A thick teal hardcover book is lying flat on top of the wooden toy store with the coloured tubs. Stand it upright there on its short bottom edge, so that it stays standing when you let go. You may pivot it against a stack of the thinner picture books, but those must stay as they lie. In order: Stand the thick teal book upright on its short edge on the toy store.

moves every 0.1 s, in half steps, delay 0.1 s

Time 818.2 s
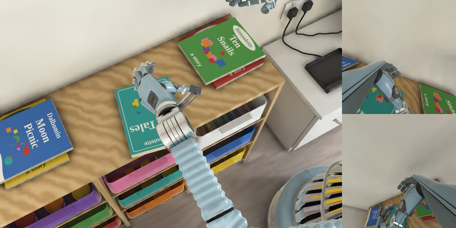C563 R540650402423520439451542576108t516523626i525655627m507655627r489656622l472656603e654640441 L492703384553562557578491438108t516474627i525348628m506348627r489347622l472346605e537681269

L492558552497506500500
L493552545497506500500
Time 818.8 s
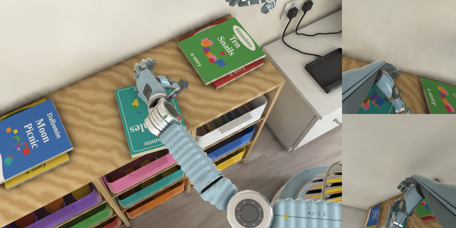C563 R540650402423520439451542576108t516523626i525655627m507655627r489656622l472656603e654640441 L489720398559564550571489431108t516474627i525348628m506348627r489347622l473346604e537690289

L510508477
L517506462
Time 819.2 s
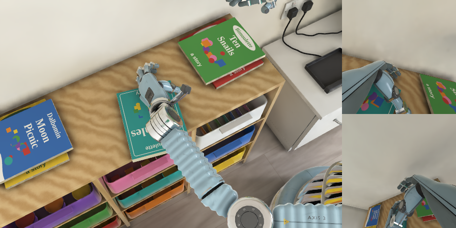C563 R540650402423520439451542576108t516523626i525655627m507655627r489656622l472656603e654640441 L492721393559564549570489429108t516474627i525348628m506348627r489347622l474345603e537692286

L527504453
L522506462l496502502
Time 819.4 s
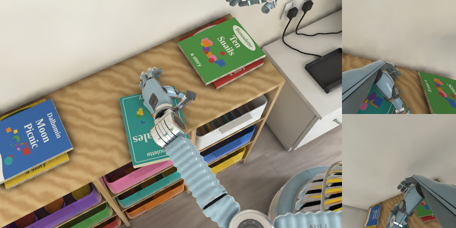C563 R540650402423520439450542576108t516523626i525655627m507655627r489656622l472656603e654641442 L495721389559564549570489430108t516474627i525348628m506348627r489347622l474345604e537692280

L518506471
L511504483l496502502
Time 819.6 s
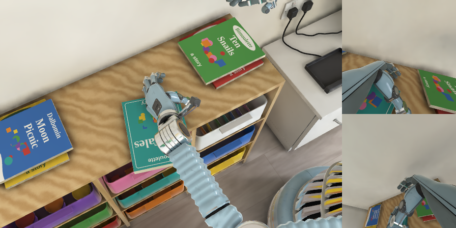C563 R540650402423520439450542576108t516523626i525655627m507655627r489656622l472656603e653641442 L497721385559565549570489430108t516474627i525348628m506348627r489347622l474345604e538692274

Ll496502502
R498500499
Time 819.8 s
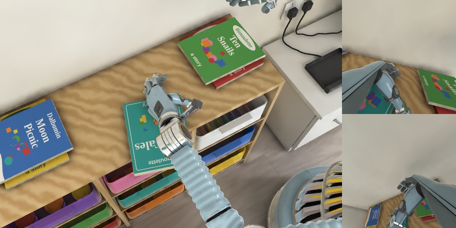C563 R540650402423520439450542576108t516523626i525655627m507655627r489656622l472656603e653641442 L498721384559565549570489429108t516474627i525348628m506348627r489347622l473346604e538693272

L501506496
Ll497502502
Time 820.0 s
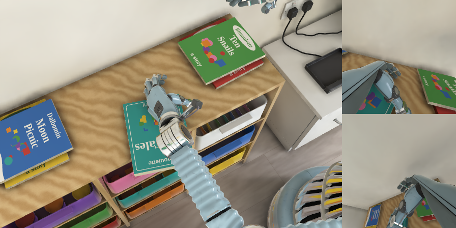C563 R540650402423520439450542576108t516523626i525655627m507655627r489656622l472656603e653641441 L498721384559565548570489429108t516474627i525348628m506348627r489347622l472346605e538692272

hold
L501502498500498497500e501492496
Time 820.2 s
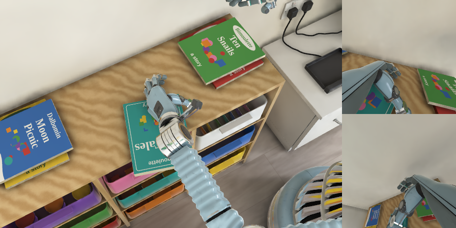C563 R540650402423520439451542576108t516523626i525655627m507655627r489656622l472656603e653640441 L498721384559565548570489429108t516474627i525348628m506348627r489347622l472346605e538693272

L502494501502496501500
L502484494505494507500l497503503
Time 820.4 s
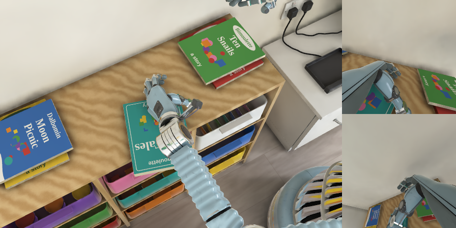C563 R540650402423520439450542576108t516523626i525655627m507655627r489656622l472656603e654640441 L497720384558565549570490430108t516474627i525348628m506348627r489347622l472347605e538692272

L502480471509492517500
L505478448513490528500t500495500i500509499m500510500r500510500l502507501
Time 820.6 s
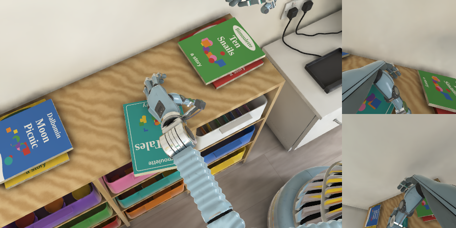C563 R540650402423520439451542576108t516523626i525655627m507655627r489656622l472656603e654640441 L497719383554566552572494431108t516474627i525348628m506348627r489347622l470348607e538691270

R502498497 L509478433515490532500t500492502i500511499m500512500r500512500l503511499
L511478425515490532500t500489500i500511499m500512500r500512500
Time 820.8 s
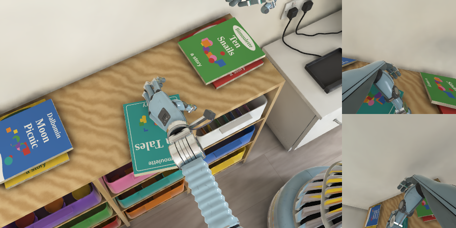C563 R540650402423520439450542576108t516523626i525655627m507655627r489656622l472656603e654640441 L497717377544569557575507434102t516472627i525353628m506353627r489352622l471353609e540691261

L510480419517490531500t500487500i500512500m500512500r500512500l501508497
L511482417515492529500i500513500m500512500r500512500l500510499
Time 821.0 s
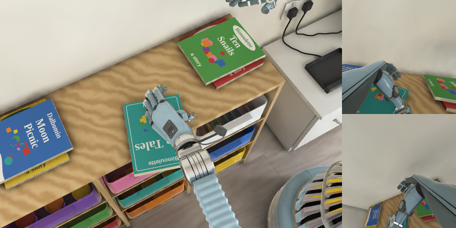C563 R540650402423520439450542576108t516523626i525655627m507655627r489656622l472656603e654640441 L498714368532571563576520438089t516465628i525360627m506361627r489360622l473360607e544690251

L512484416514492531500t500493499i500511501m500510501r500511500l500504500
L511488415515490532500t500494498m500505500r500505500l500505500
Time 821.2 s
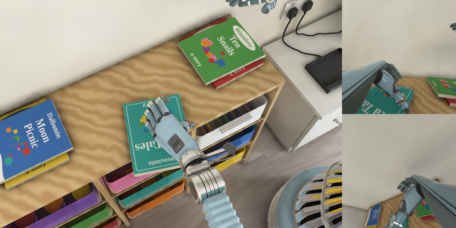C563 R540650402423520439450542576108t516523626i525655627m507655627r489656622l472656603e653641441 L498712359521571568575533442075t516460628i525369627m506369627r489368622l473367606e549692242

L508494415515490532500t500492500m500503500r500502500
L507498417515490532500t500497500i500503500l500503500
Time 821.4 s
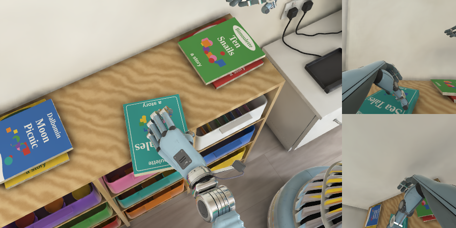C563 R540650402423520439450542576108t516523626i525655627m507655627r489656622l472656603e654641442 L499711350510569572572545448068t516456628i525372628m506372627r489371622l473368606e557698234

L504504420515490532500t500498500i500501500
L501512427517490531500t500496500i500502500m500502500
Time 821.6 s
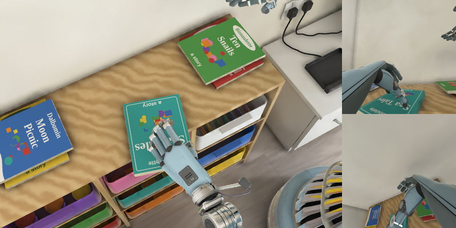C563 R540650402423520439450542576108t516523626i525655627m507655627r489656622l472656603e654641441 L499711341498565576567557453063t516453628i525374628m506373627r489371622l473369606e565703228

L498520435517490531500t500489501i500506500m500504500
L495530445515490532500t500499500i500500499m501500500
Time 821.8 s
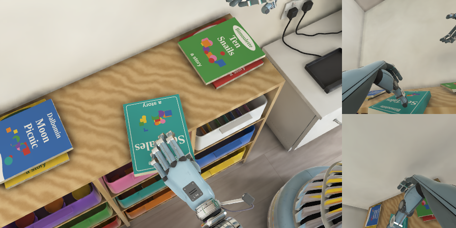C563 R540650402423520439450542576108t516523626i525655627m507655627r489656622l472656603e654640441 L499712334488559580561567459061t516451628i525374628m506374627r489371622l473369606e572707224

L494538455515488532500t500500499i500497500m500498500
L493546467515488532500t500503499
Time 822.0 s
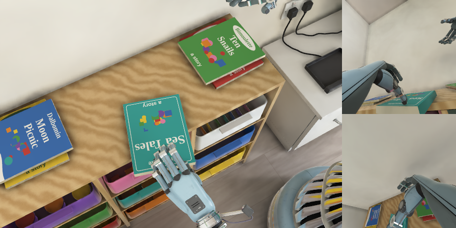C563 R540650402423520439450542576108t516523626i525655627m507655627r489656622l472656603e654640441 L499715328478553582553577465055t516447628i525376627m507375627r489371622l473369606e577712223

L489548479515488532500i500498500
L488548493514488531500
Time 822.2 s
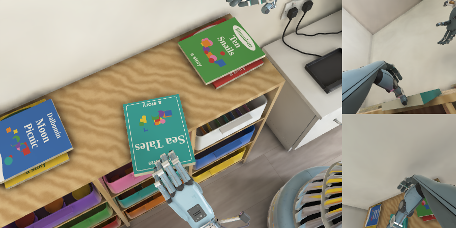C563 R540650402423520439451542576108t516523626i525655627m507655627r489656622l472656603e654640441 L498719325468544584545585472059t516448628i525373628m506373627r489371622l473369606e580719226

L486544505514488531500
L485538516515488532500
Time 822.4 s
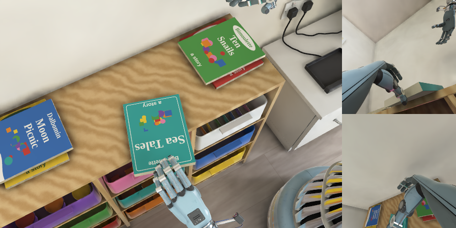C563 R540650402423520439451542576108t516523626i525655627m507655627r489656622l472656603e654640441 L496724325460535584535591478059t516448628i525373627m506373627r489371622l473369606e581725231

L485528526515490532500
L487522533514490531500
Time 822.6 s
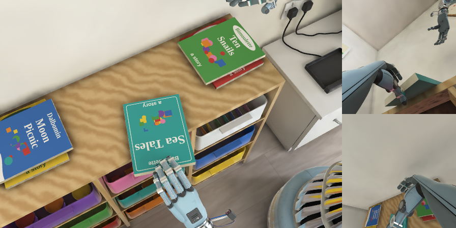C563 R540650402423520439451542576108t516523626i525655627m507655627r489656622l472656603e654640441 L494727327452524584523596485059t516448628i525373627m506373627r489371622l473369606e580731239

L490516533514488531500
L493510525512490524500
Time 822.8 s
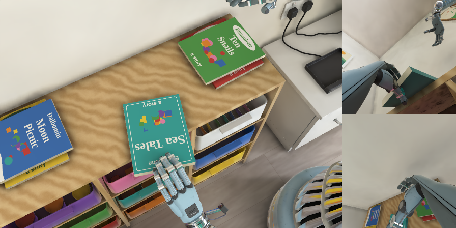C563 R540650402423520439451542576108t516523626i525655627m507655627r489656622l472656603e654640441 L492729330447513583511599491059t516448628i525373627m506373627r489371622l473369606e577736249

L496504512506496512500
hold
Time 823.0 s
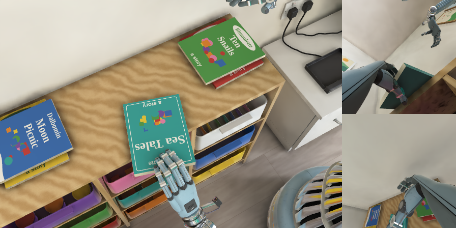C563 R540650402423520439451542576108t516523626i525655627m507655627r489656622l472656603e654640441 L492729333443506582503600496059t516448628i525373627m506373627r489371622l473369606e574738257

L500500500
hold
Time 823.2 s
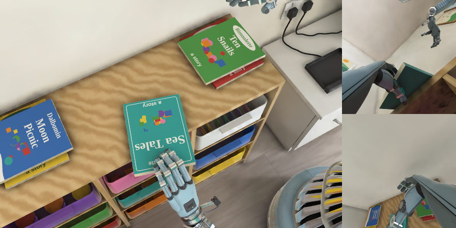C563 R540650402423520439451542576108t516523626i525655627m507655627r489656622l472656603e654640441 L491729333443505582503600496059t516448628i525373627m506373627r489371622l473369606e573738259

L499500502t500499500i500501500r500506500l500505500
L494498508t500494500i500504500m500502500
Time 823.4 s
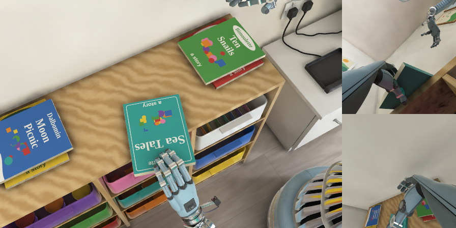C563 R540650402423520439450542576108t516523626i525655627m507655627r489656622l472656603e654640441 L491730333443505582503600496059t516448628i525373627m506373627r489371622l473369606e573738259

L490498515t500495500i500505500m500505500l500505500
L490498520t500495500i500505500r500505500l500505500
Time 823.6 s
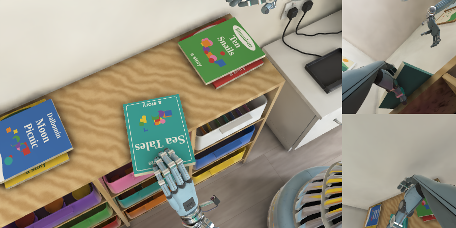C563 R540650402423520439451542576108t516523626i525655627m507655627r489656622l472656603e654640441 L491729334443505582503600496054t516445628i525375627m506374627r489377622l473374606e573738259

L488498519t500496499i500505500m500510500r500505500l500505500
L490498515t500496499i500505500m500505500r500505500l500505500
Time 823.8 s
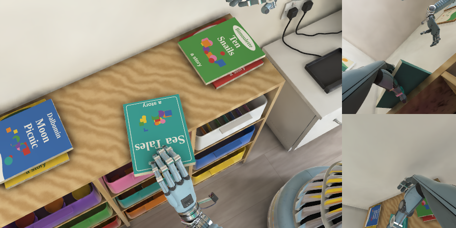C563 R540650402423520439451542576108t516523626i525655627m507655627r489656622l472656603e654640441 L489729336443505582503600496048t516443628i525378627m506377627r489379622l473377606e571737261

L494500511t500496499i500505500m500505500r500504500l499504500
Lt500498500i500502500m500501500
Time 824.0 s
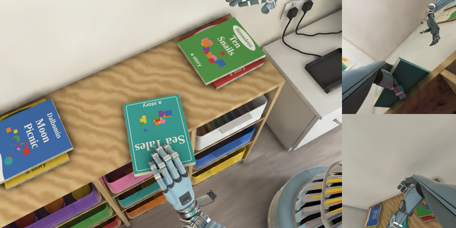C563 R540650402423520439451542576108t516523626i525655627m507655627r489656622l472656603e654640441 L488729338443505582503600496041t516439627i525382627m506382627r489382622l473380606e570737263

Lt500494500i500505500m500503500
Lt500498500i500501500m500501500r500505500l500504500
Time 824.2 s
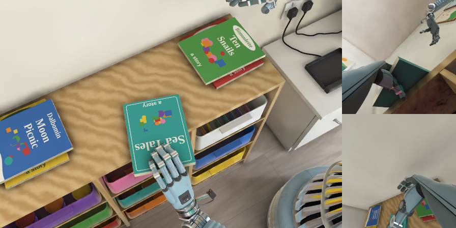C563 R540650402423520439451542576108t516523626i525655627m507655627r489656622l472656603e654640441 L488729338443505582503600496038t517438627i525383627m506383627r489384622l472381606e570737264

Lt500493500i500504500m500502500
Lt500497500i500505500m500505500r500505500l500505500
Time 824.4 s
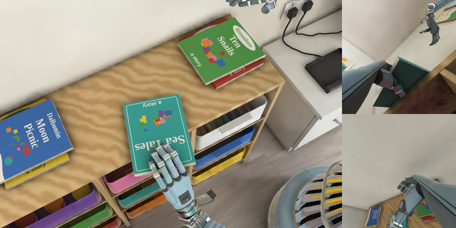C563 R540650402423520439451542576108t516523626i525655627m507655627r489656622l472656603e654640441 L488729338443505582503600496034t517435627i525385627m506384627r489386622l472383606e570737264

Lt500492500r500505500l500505500
Lt500494499i500505500m500505500r500505500l500505500
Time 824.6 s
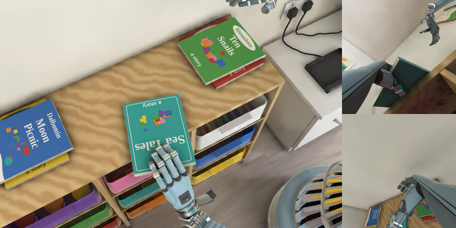C563 R540650402423520439451542576108t516523626i525655627m507655627r489656622l472656603e654640441 L488729338443505582503600496028t517432627i525388627m506387627r489388622l472386606e570737264

Lt499497500i500499500m500505500r500499500l500505500
Li500502500m500501500r500501500l500503500
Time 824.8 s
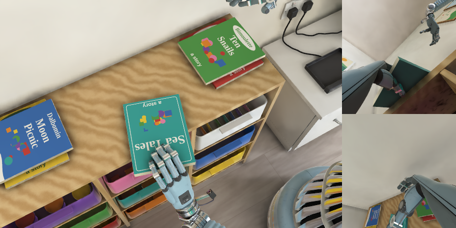C563 R540650402423520439451542576108t516523626i525655627m507655627r489656622l472656603e654640441 L488729338443505582503600496023t517429627i525389627m506389627r489390623l472389606e570737264

Lt500491498i499507499m500503499r500502500
Lt501484496i499512498m500505499r500503499l500501500
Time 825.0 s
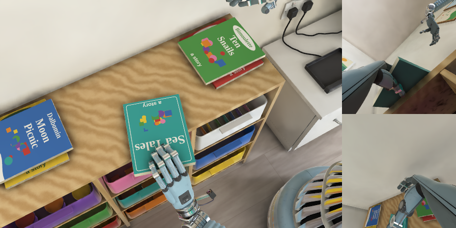C563 R540650402423520439451542576108t516523626i525655627m507655627r489656622l472656603e654640441 L488729338443505582503600496023t516429627i525389627m506389628r489389622l472391606e570737264

Lt502483495i499512497m500506498r500503499
Li499513497m500507498r500504499l500502500
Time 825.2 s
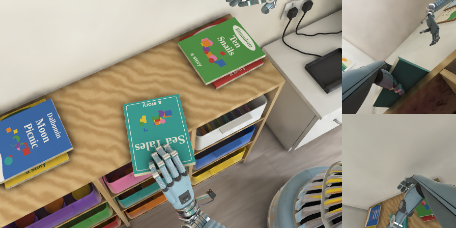C563 R540650402423520439451542576108t516523626i525655627m507655627r489656622l472656603e654640441 L488729338443505582503600496019t516425627i525390627m506390627r489390622l472391606e570737264

hold
hold
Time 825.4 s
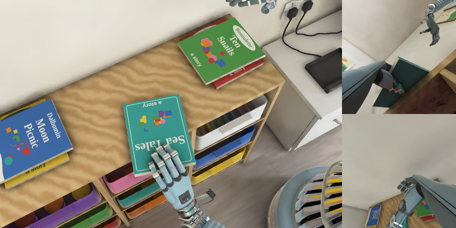C563 R540650402423520439451542576108t516523626i525655627m507655627r489656622l472656603e654640441 L488729338443504582502600496017t517424627i525391627m506390627r489390622l472391606e570737265

L500494500502500501500l500502500
L500486500505500504500
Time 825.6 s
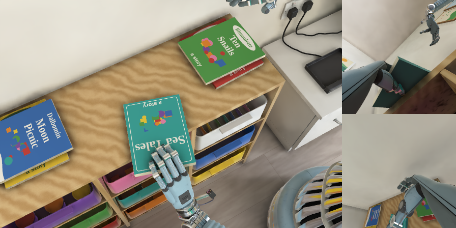C563 R540650402423520439451542576108t516523626i525655627m507655627r489656622l472656603e654640441 L488729338443504582502600496016t516424627i525392627m506391627r489391622l472392606e570737265

L495460503496496499500
L490432510480492490500
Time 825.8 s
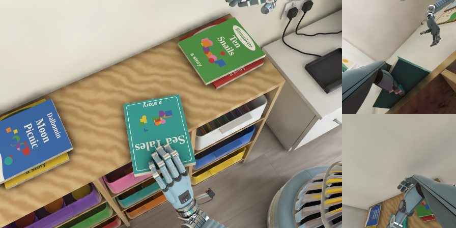C563 R540650402423520439451542576108t516523626i525655627m507655627r489656622l472656603e654640441 L488727338443503582502600497016t516425627i525393627m506392627r489392622l472392606e569737265

L487420513471490485500
L486418517470492487500
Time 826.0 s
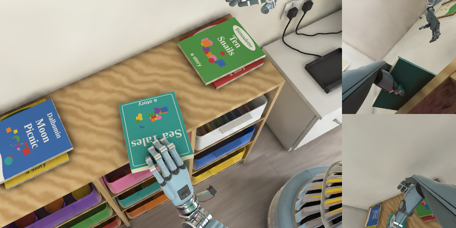C563 R540650402423520439450542576108t516523626i525655627m507655627r489656622l472656603e654640441 L486720340440515579507599487016t516425627i525393627m506392627r489392622l472392606e571736259

L484420520470492487500
L483422522470490487500
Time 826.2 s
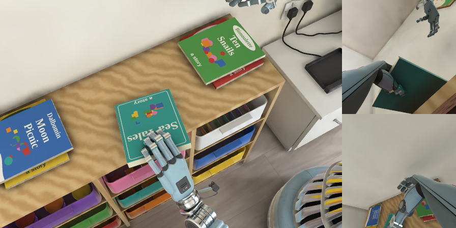C563 R540650402423520439450542576108t516523626i525655627m507655627r489656622l472656603e654640441 L484713342439528574514596475016t516426627i525393627m506392627r489392622l472392606e571733251

L482426524470490487500
L480430525471492488500
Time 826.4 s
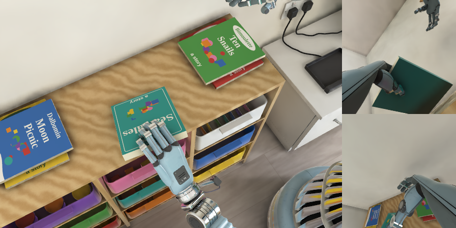C563 R540650402423520439451542576108t516523626i525655627m507655627r489656622l472656603e654640441 L481706344439541567521591464016t516426627i525393627m506392627r489392622l472392606e569730248

L479436527471492488500
L476442527471490488500
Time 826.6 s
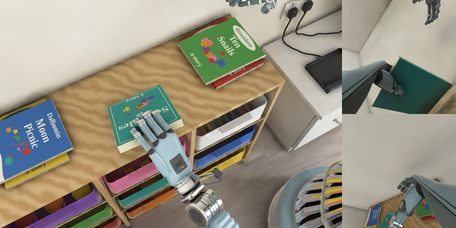C563 R540650402423520439451542576108t516523626i525655627m507655627r489656622l472656603e654640441 L479700347439552560527584454016t516426627i525393627m506392627r489392622l472392606e565725247

L476446527470490487500
L477450530470490487500
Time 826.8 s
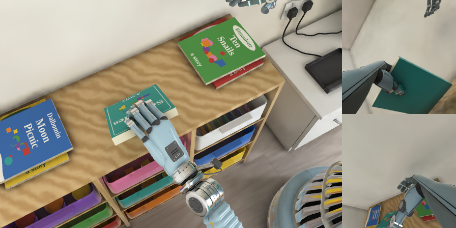C563 R540650402423520439451542576108t516523626i525655627m507655627r489656622l472656603e654640441 L476696349440562551533577445016t516426627i525393627m506392627r489392622l472392606e560720248

L475456529470490487500e445438531
L475460529470490487500e448434538
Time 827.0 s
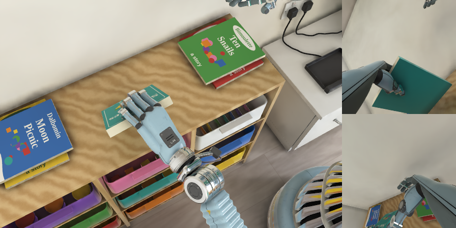C563 R540650402423520439451542576108t516523626i525655627m507655627r489656622l472656603e654640441 L473692352443572540540567437016t516425627i525393627m506392627r489392622l472392606e554713250

L475464529470492487500t502484494i499509498m500503499r500503500e451428540
L476466527471492488500e456426544
